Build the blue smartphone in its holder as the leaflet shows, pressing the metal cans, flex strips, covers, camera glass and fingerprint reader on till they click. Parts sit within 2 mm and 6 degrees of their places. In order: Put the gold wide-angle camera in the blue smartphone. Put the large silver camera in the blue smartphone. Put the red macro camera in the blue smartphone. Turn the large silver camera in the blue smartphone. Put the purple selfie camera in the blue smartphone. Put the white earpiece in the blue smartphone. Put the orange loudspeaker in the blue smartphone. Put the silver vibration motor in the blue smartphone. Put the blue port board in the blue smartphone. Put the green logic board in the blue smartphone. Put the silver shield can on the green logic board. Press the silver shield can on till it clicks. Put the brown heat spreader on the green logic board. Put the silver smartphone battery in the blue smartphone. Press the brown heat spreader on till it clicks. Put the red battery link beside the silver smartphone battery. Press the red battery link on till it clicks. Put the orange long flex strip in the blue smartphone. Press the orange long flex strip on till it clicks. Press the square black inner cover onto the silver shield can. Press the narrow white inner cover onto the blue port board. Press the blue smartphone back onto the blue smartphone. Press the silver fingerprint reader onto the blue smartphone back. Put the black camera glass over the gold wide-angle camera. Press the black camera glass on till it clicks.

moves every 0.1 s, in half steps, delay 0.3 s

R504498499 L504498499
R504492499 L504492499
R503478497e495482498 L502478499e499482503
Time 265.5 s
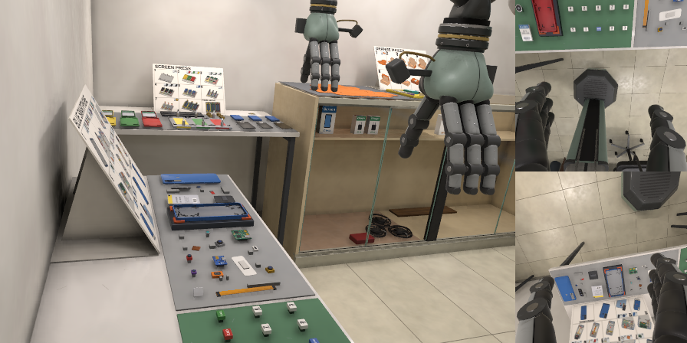C518 R535522506500600501519501402126t500425645i523574647m500574647r477574647e609422508 L564537388501600499480501598126t500576645i523426647m500426647r477426647e591433325

R503460497e495464498 L501464497e498466501
R504452499e495458498 L503454497e498458501
R504452499e495460498 L506454498e501460502
R504460499e493464499 L504460499e499462503
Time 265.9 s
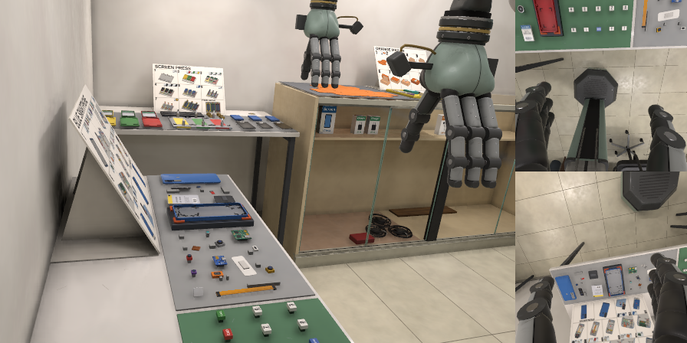C518 R535519506500600501519501402126t500425645i523574647m500574647r477574647e609421507 L564533389501600499480501598126t500576645i523426647m500426647r477426647e591432325

R501474497e490472502 L502474499e495472504
hold
hold
R504498499 L503500497
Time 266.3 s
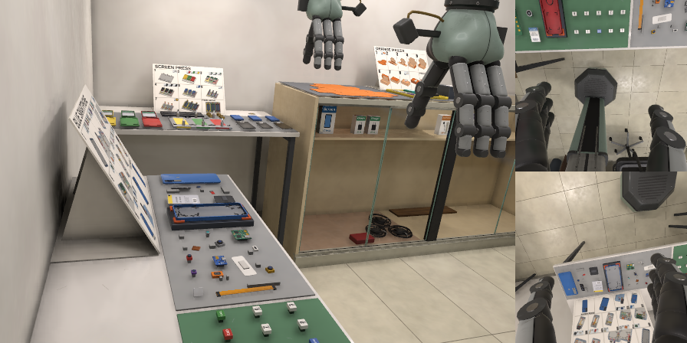C518 R535510506500600501519501402126t500425645i523574647m500574647r477574647e609412507 L564525388501600499480501598126t500576645i523426647m500426647r477426647e592423325

hold
hold
B501498501
B503493504
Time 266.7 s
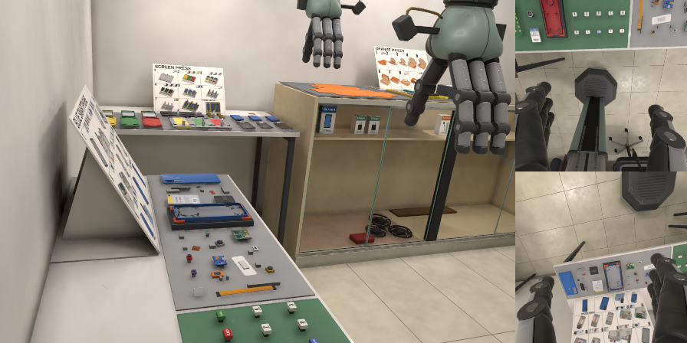C518 R535510506500600501519501402126t500425645i523574647m500574647r477574647e608410508 L564524388501600499480501598126t500576645i523426647m500426647r477426647e591421325

B507484508
B511474512
B515465517
B518459520
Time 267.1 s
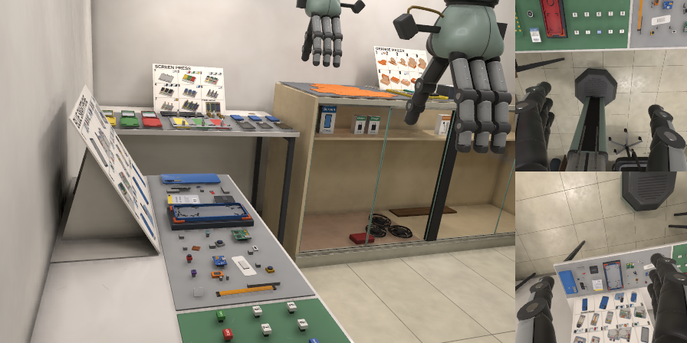C518 R534509506500600501520501402126t500425645i523574647m500574647r477574647e607410508 L563524389501600500479501598126t500576645i523426647m500426647r477426647e591421325

B521453523
B523449525
B525445528
B526444528
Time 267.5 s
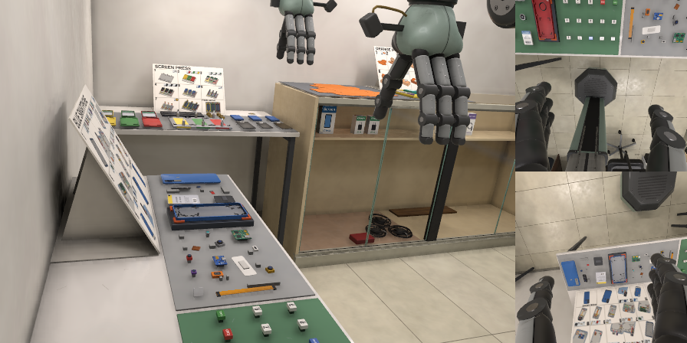C518 R517510514500600501525501403126t500425645i523574647m500574647r477574647e593410518 L553524398501600499474501597126t500576645i523426647m500426647r477426647e585421335

L503498497 B526442529
B525445527
B524447526
B522452524
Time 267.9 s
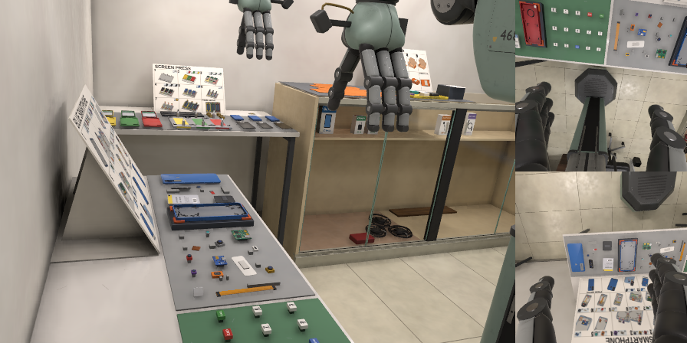C518 R493510522500600501533501406126t500425645i523574647m500574647r477574647e568410532 L538524409501600499466501594126t500576645i523426647m500426647r477426647e576421349

B519457522
B516464518
B512471514
B508480510
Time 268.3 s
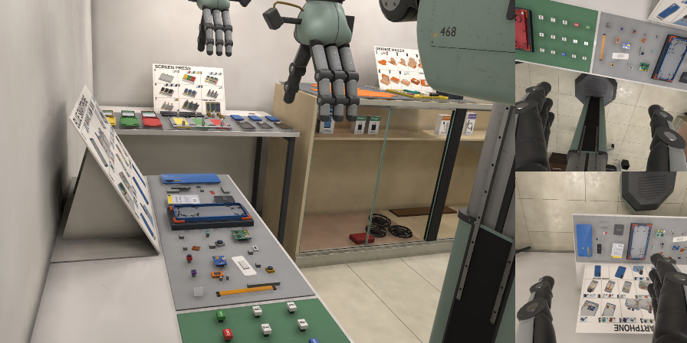C518 R469510528500600500540500409126t500425645i523574647m500574647r477574647e543410544 L523524420501600499459501591126t500576645i523426647m500426647r477426647e565421362

B505489506
hold
hold
hold
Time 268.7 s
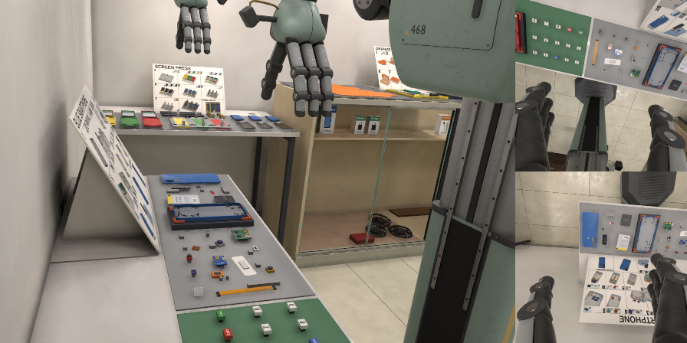C518 R457510530500600501544500410126t500425645i523574647m500574647r477574647e529410550 L515524424501600499456501590126t500576645i523426647m500426647r477426647e559421368

hold
hold
hold
hold
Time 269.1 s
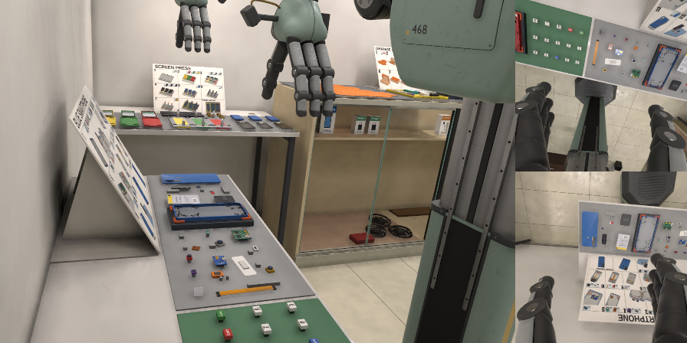C518 R458509529500600501544501410126t500425645i523574647m500574647r477574647e528410550 L516524423501600500456501590126t500576645i523426647m500426647r477426647e558421369

hold
hold
hold
L514498480
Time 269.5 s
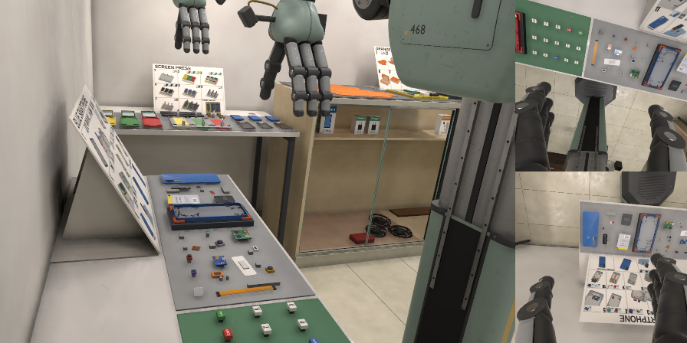C518 R457510530500600500544500410126t500425645i523574647m500574647r477574647e528410550 L515524424501600499456501590126t500576645i523426647m500426647r477426647e558421369

L523500459
L533500438
L539498425
L542498420
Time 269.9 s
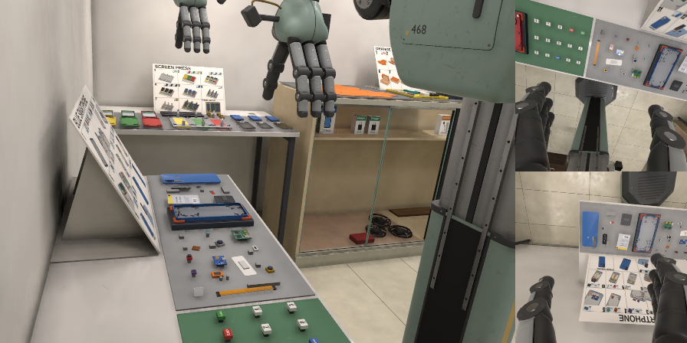C518 R457510530500600501544501410126t500425645i523574647m500574647r477574647e528410550 L517524421501600499456501590126t500576645i523426647m500426647r477426647e559421368

L544498420
L543498422e554498447
L541498424e556498451
L541498422e560502450
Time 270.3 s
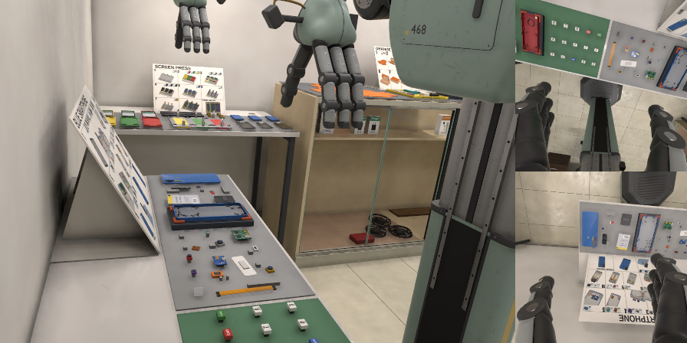C518 R457510530500600501544501410126t500425645i523574647m500574647r477574647e528410550 L525524405501600500456500590126t500576645i523426647m500426647r477426647e568421355

L542500420e563508452
L542500420
L541498422
L536498433
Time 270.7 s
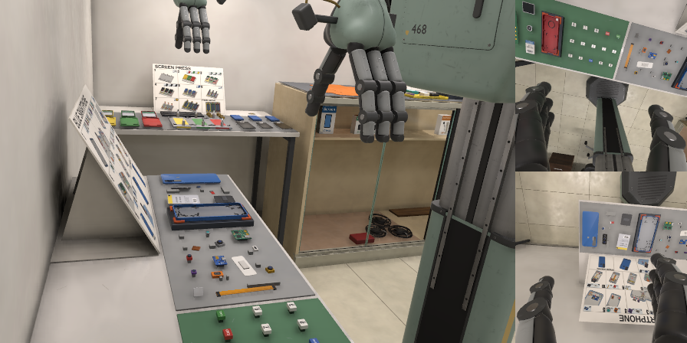C518 R457510530500600501544501410126t500425645i523574647m500574647r477574647e528410550 L533524388501600500456500590126t500576645i523426647m500426647r477426647e581421343

L530500450
L517500474
L505498491
hold
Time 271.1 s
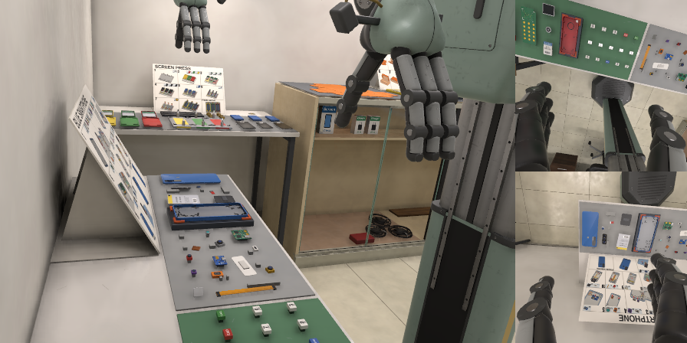C518 R457509530500600501544501410126t500425645i523574647m500574647r477574647e528410550 L541524373501600500456500590126t500576645i523426647m500426647r477426647e595424333

hold
hold
hold
L506498499
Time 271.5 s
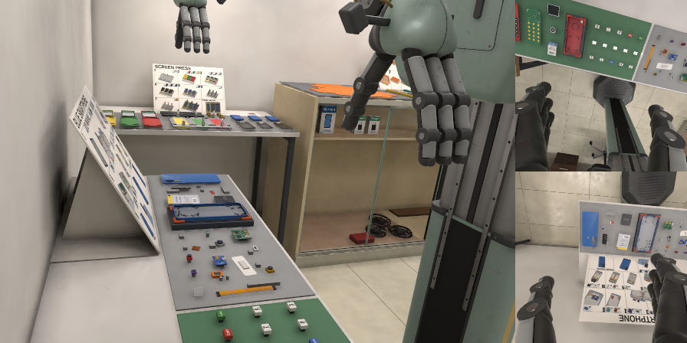C518 R457510530500600501544501410126t500425645i523574647m500574647r477574647e528410550 L542524371501600500456501590126t500576645i523426647m500426647r477426647e598425331

R504498500
L504498500
hold
hold
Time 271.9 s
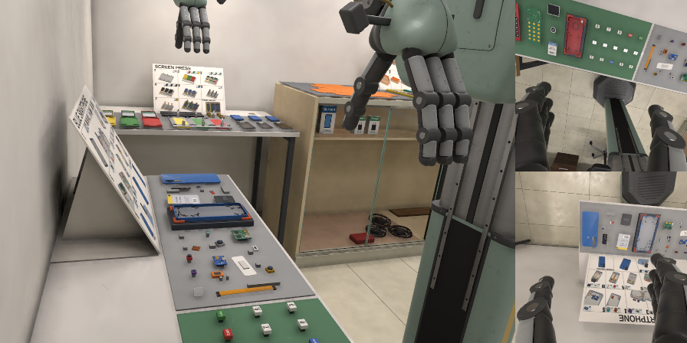C518 R457510530500600501544501410126t500425645i523574647m500574647r477574647e528410550 L542524371501600500456501590126t500576645i523426647m500426647r477426647e598424331

E494505
E481516
E469525
E471524
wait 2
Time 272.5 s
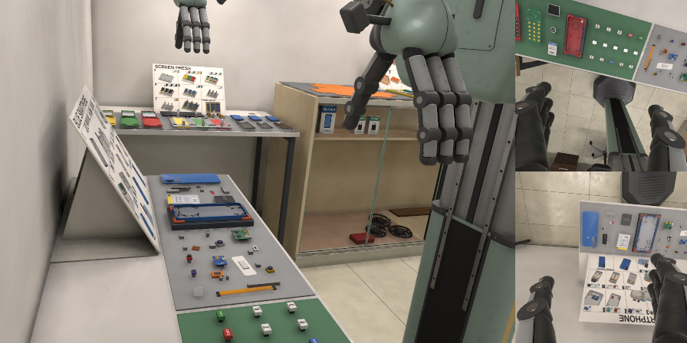C518 R457510530500600501544501410126t500425645i523574647m500574647r477574647e528410550 L542524371501600500456501590126t500576645i523426647m500426647r477426647e599424331

hold
hold
hold
hold
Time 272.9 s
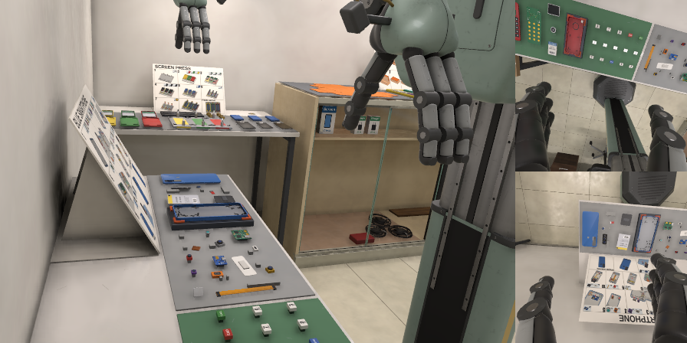C518 R457510530500600501544501410126t500425645i523574647m500574647r477574647e528410550 L542524371501600500456501590126t500576645i523426647m500426647r477426647e599424331

hold
Ri500503499r500503499
Ri500512495r500512495
Ri500518491r500518491
Ri500518490r500518490
Ri500518487r500518487
Ri500513489r500513489
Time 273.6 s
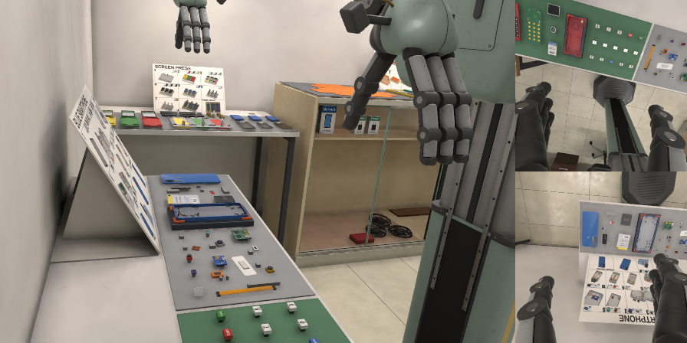C518 R457510530500600501544501410126t500425645i523580644m500574647r477580644e528410550 L542524371501600500456501590126t500576645i523426647m500426647r477426647e599424331

hold
Ri500505496r500505496
Ri500502499r500502499
Ri500501500r500501500
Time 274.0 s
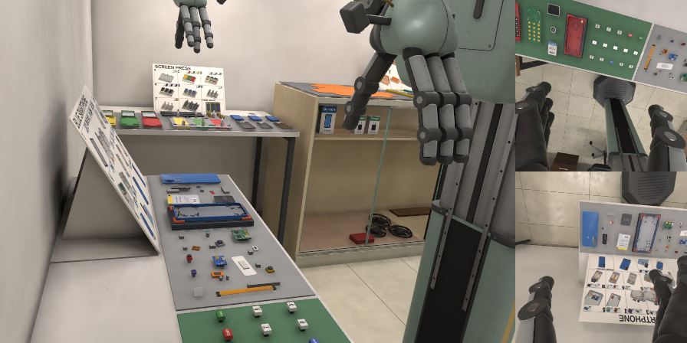C518 R457510530500600501544501410126t500424645i523599632m500574647r477599632e528410550 L542524371501600500456501590126t500576645i523426647m500426647r477426647e599424331

R505500505498502500500
R507502511498506500500
R508506516496510501500
R512510522496512501500
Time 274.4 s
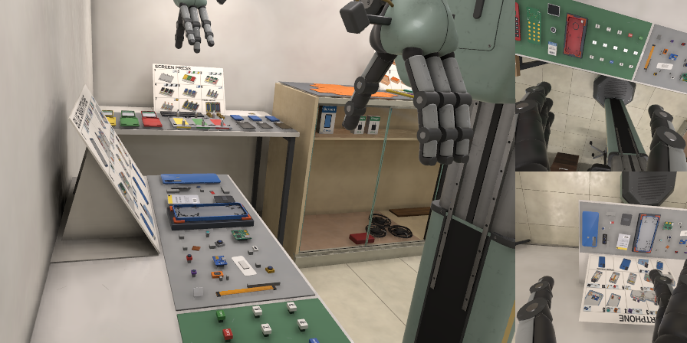C518 R457510530500600501544501410126t500424645i523603629m500574647r477603629e528410550 L542524371501600500456501590126t500576645i523426647m500426647r477426647e599424331

R517516527494516500500
R520522530492518500500
R522528530489520499500
R523532527489522499500
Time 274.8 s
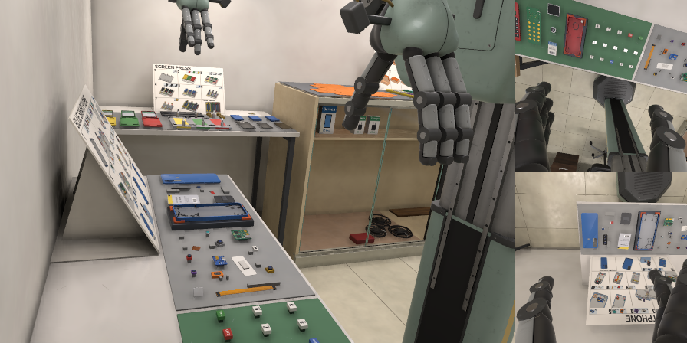C518 R459512534499600498537498407126t500424645i523603629m500574647r477603629e529412554 L542524371501600500456501590126t500576645i523426647m500426647r477426647e599424331

R526540522489524497500e513548550
R531550515486524495500e512558555
R533558506484524494500e511562553
R534562495483524492500e508568548
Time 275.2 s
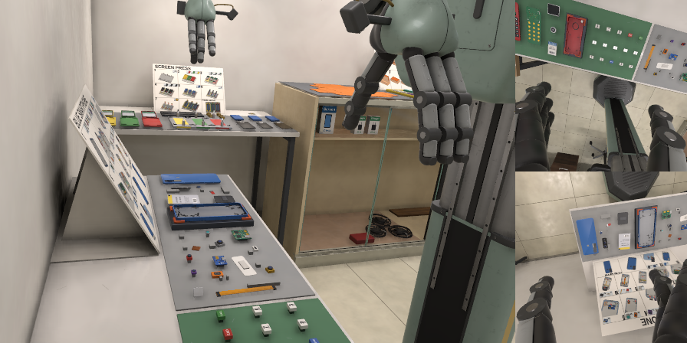C518 R463519540499599490521490403126t500424645i523603629m500574647r477603629e533418564 L542524371501600500456501590126t500576645i523426647m500426647r477426647e599424331

R536568480485522489500e503578545
R538572463484520487500e495584538
R536574447482516488500e492588533
R536574431482514486500e484594525
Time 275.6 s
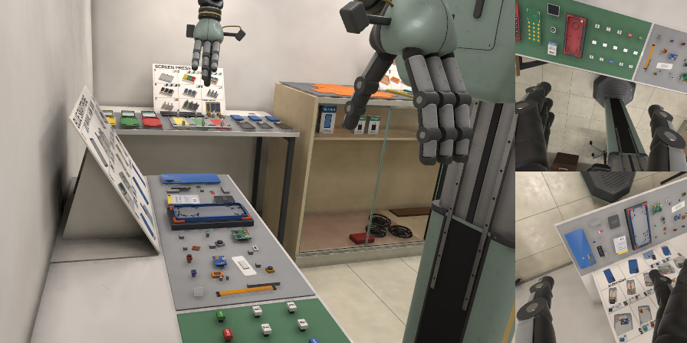C518 R470532541502597477502477403126t500424645i523603629m500574647r477603629e537432576 L542524371501600500456501590126t500576645i523426647m500426647r477426647e599424331

R538570414484510486500e475596515
R539564401486506485500e466596503
R536554392488502485500e457592494
R537546385490498486500e448584480
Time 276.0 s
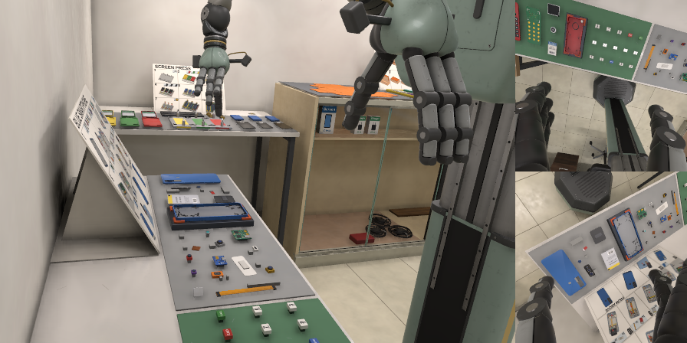C518 R477549528508593464488465407126t500424645i523603629m500574647r477603629e535451583 L542524371501600500456501590126t500576645i523426647m500426647r477426647e599425331

R541538378491494488500e443580469
R541526378493490489500e438568460 Le494500501
R544518381498486490500e436558450
R543510378501482496500e424546437
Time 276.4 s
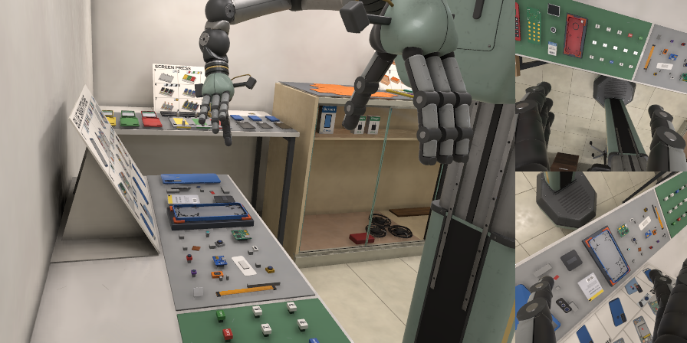C518 R485561504518588457483459410126t500424645i523603629m500574647r477603629e527470582 L542524371501600500456501590126t500576645i523426647m500426647r477426647e599425331

R544506390506482499500e427532432
R540500407506482500500e430516429
R539496420509482504500e434502426
R535494433512482507500e440496425
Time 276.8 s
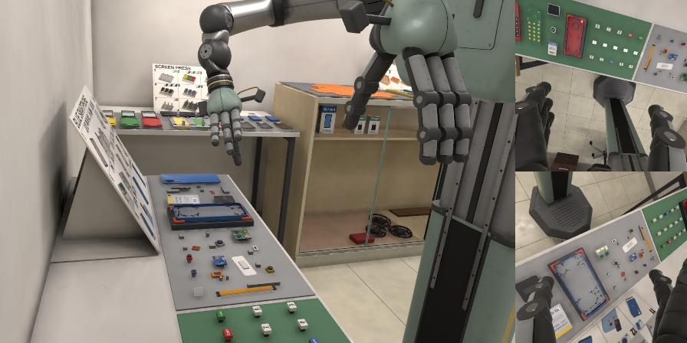C518 R492565482527586457489458410126t500424645i523603629m500574647r477603629e513482571 L542524371501600499456501590126t500576645i523426647m500426647r477426647e598424331

R529494443513482511500e443486422
R524494455514482513500e450474424
R518492466514484515500e457464428
R513492476515486517500e461462427
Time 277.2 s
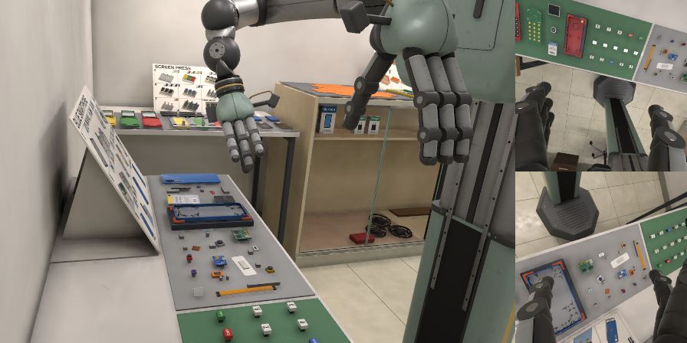C518 R501565462530590469504466406126t500424645i523603629m500574647r477603629e498484556 L542524371501600500456501590126t500576645i523426647m500426647r477426647e599424331

R504492484515486519500e471460435
R499492490515488519500e474458437
R497492497513490517500e482458445 Le499496504
R494490500513492517500e486462452
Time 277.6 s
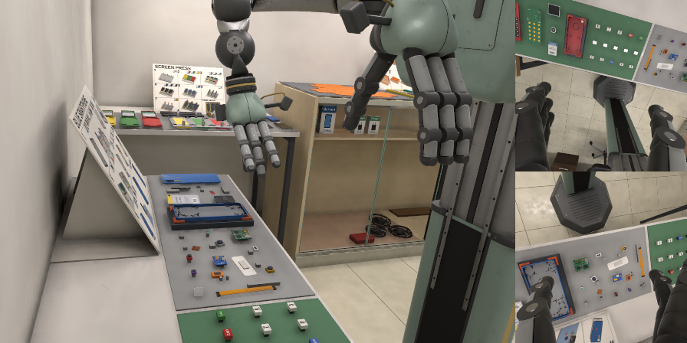C518 R503564456522596483519478404126t500424645i523603629m500574647r477603629e489477540 L542524371501600500456501590126t500576645i523426647m500426647r477426647e599424331

R490490502510494516500e491462457
R490492502510494514500e494466458
R490490502507496513500e496470468
R493492504507496511500e497476472
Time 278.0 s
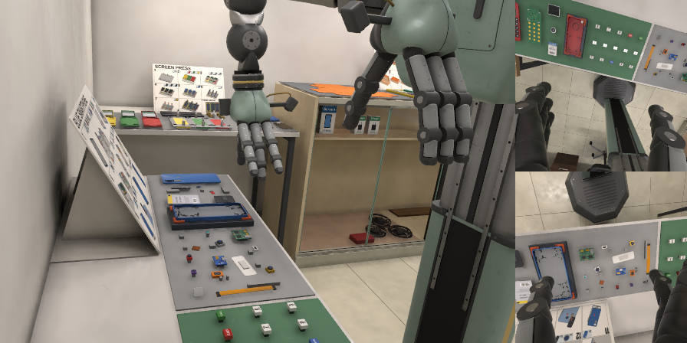C518 R501562455510599493528491404126t500424645i523603629m500574647r477603629e485468528 L542524371501600500456501590126t500576645i523426647m500426647r477426647e599424331

R495494505506498507500e498484478
R497496503503498505500
hold
hold
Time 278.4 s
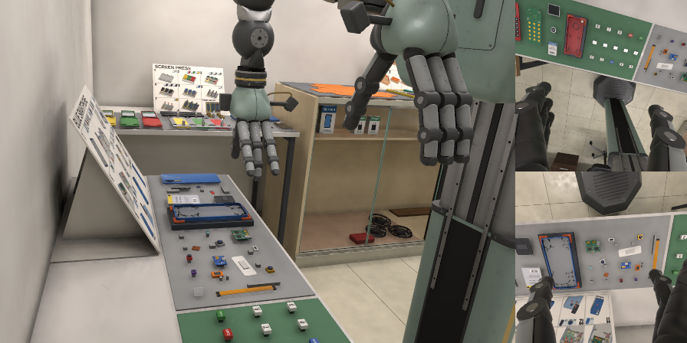C518 R499561455501600499531499405126t500424645i523603629m500574647r477603629e484461522 L542524371501600500456501590126t500576645i523426647m500426647r477426647e599424331

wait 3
R505498503
hold
hold
R505504497t500501500
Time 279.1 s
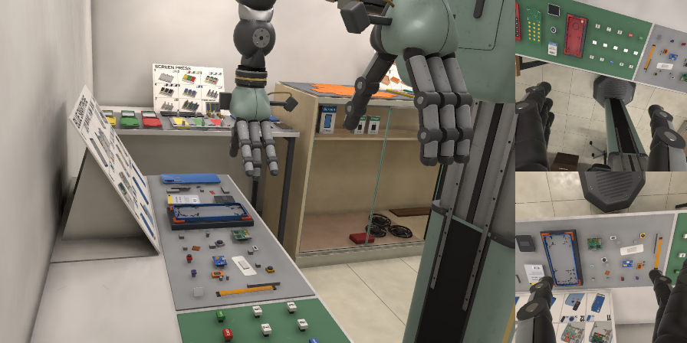C518 R498561456500600500532500405126t500424645i523603629m500574647r477603629e484460520 L542524371501600500456501590126t500576645i523426647m500426647r477426647e599424331

R508510492498498499500t500504500m500496500
R510514489t500507500m500493500
R507514488t500510500m500490500
R511516485498498499500t500511500m500489500
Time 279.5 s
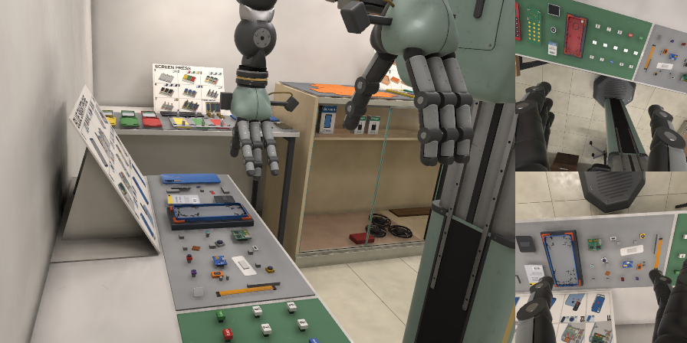C518 R499561456500600500532500405126t500425645i523603629m500574647r477603629e484460520 L542524371501600500456501590126t500576645i523426647m500426647r477426647e599424331

R514520482498496499500t500509500m500489500
R515524480498494499500t500508500m500489500
R515528480498494499500t500506499m500489499
R517530477496496499500t500506499m500489499
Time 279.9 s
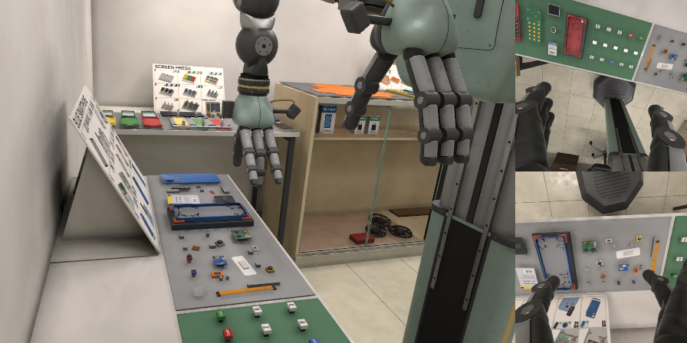C518 R501564453501600499533499406111t500434645i523603629m500563647r477603629e483463517 L542524371501600500456501590126t500576645i523426647m500426647r477426647e599424331

R518532475496496499500t500506499m500489498e497520472
R518532473496494499500t500507500m500489494e498520468
R518530473495494497500t500508500m500489490e499520471
R518532475497494497500t500509499m500489486e497524472
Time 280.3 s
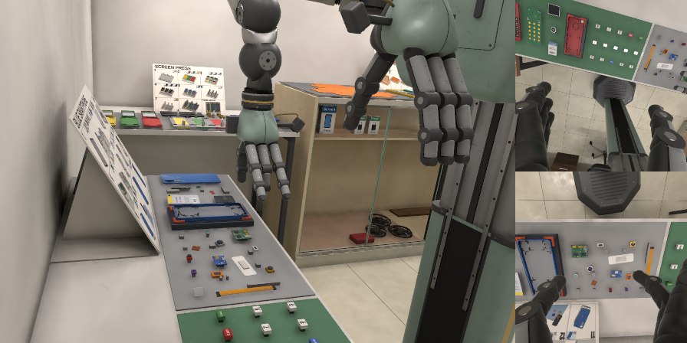C518 R503571448502600497537496407090t500442645i523603629m500550646r477603629e482468512 L542524371501600500456501590126t500576645i523426647m500426647r477426647e599424331

R518532475498494499500t500510496m500490489
R518532473496494499500t500510494m500490494
R518532475495496497500t500509491m500489498
R517530477495496497500t500509488m500489500
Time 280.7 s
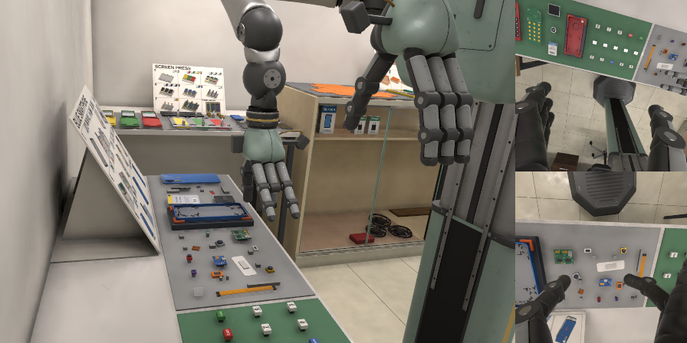C518 R507578442504600495541494409068t500450645i523603629m500535637r477603629e482472506 L542524370501600500456501590126t500576645i523426647m500426647r477426647e599424331

R516528475496494499500t500510489m500489500
R515526478498494499500t500509493m500495500
R515526480498496499500t500508497m500494500
R514524482498498499500t500506499
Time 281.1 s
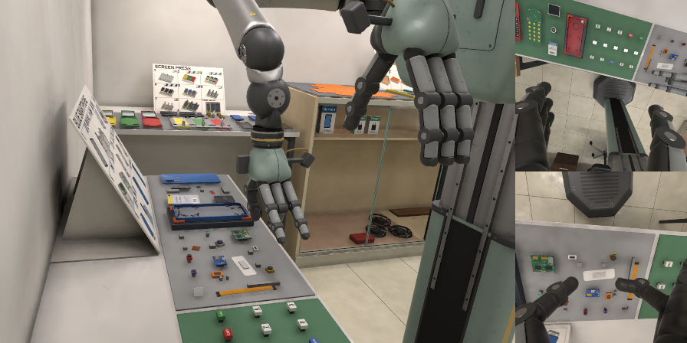C518 R510585436506600493544491411043t500462637i523603629m500523631r477603629e482478500 L542524370501600500456501590126t500576645i523426647m500426647r477426647e599424331

R511522487498496499500t500506500
R509520487t500507500
R508518492498498499500t500509500
R505516495t500505500
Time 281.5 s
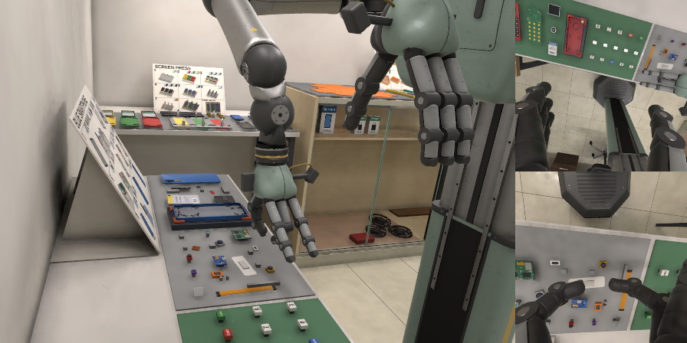C518 R513591431508599491547489412026t500472629i523603629m500516631r477603629e483483495 L542524370501600500456501590126t500576645i523426647m500426647r477426647e599424331

R502516500t500505500
R502514501t500504500
R502510501t500500499m500499499
R502506501t500503498i500499501m500494497r500499501
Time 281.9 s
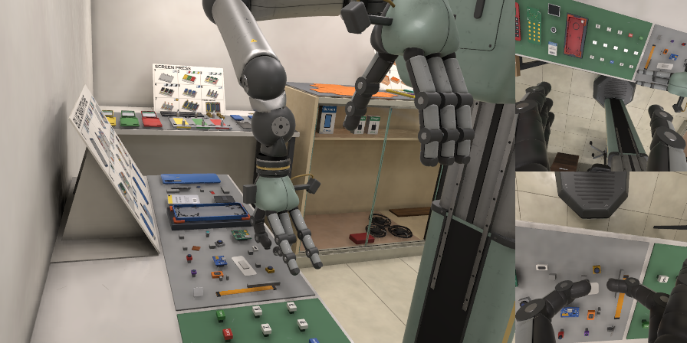C518 R514596428509599490548487413017t500479629i523603629m500514631r477603629e484486493 L542524370501600500456501590126t500576645i523426647m500426647r477426647e599424331

R500504502t500501500i500499500m500499500r500499500
R500502502t500502499m500498499
Rt500502500i500501499m500503501r500501499
Ri500504496r500504496
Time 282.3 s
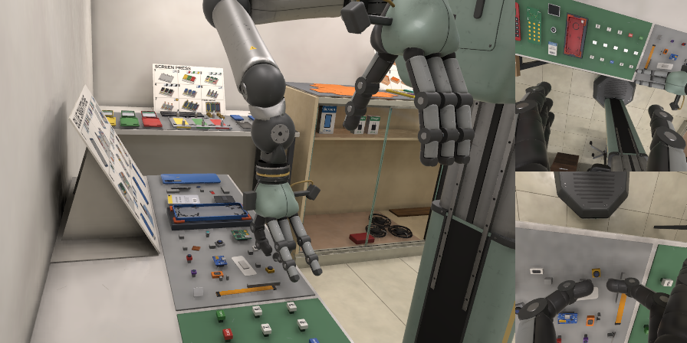C518 R515598428509599490548487413014t500482629i523603629m500513630r477603629e484488493 L542524370501600500456501590126t500576645i523426647m500426647r477426647e599424331

Rt500501501i500504496r500504496
Ri500504496r500504496
hold
hold
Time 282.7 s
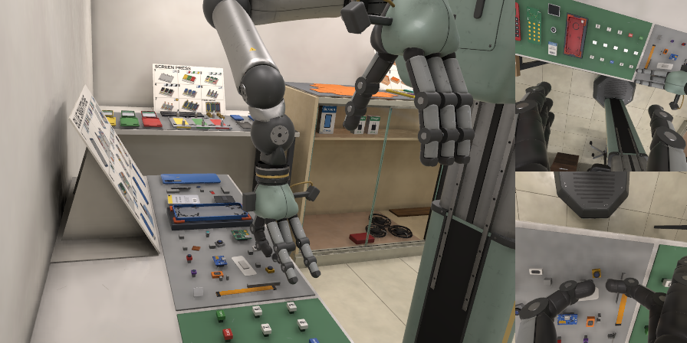C518 R515599428509599490548487413012t500484628i523600631m500514630r477600631e484488493 L542524370501600500456501590126t500576645i523426647m500426647r477426647e599424331

R500498502
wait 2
R500486502500496500500e499484494
R500476502500490502500
R500478502503474503500
R502486501505458505500
R502492500506446507500
R500496502504440509500
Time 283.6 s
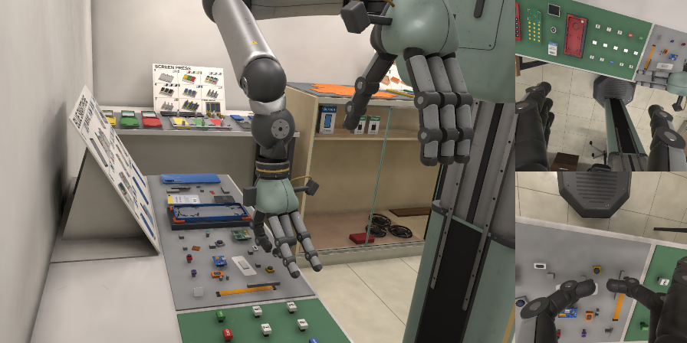C518 R514596428508599491553488416012t500484629i523600631m500514630r477600631e484485492 L542524370501600500456501590126t500576645i523426647m500426647r477426647e599424331

R501500504502444510500
R503502503502450510500e508484465
R501510504502458508500
R500514502501470506500
